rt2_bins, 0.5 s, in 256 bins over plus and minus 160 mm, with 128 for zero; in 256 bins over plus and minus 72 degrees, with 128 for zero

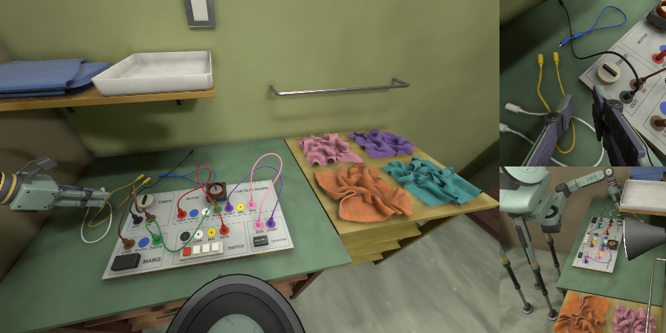R 609 372 115, 40 -46 -79, -74 -67 1, 26. Base. Camera 237 -15 511, 72 -13 -69, -18 -98 0

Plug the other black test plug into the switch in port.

0 189 126 111 129 129 197 199 128 128 128
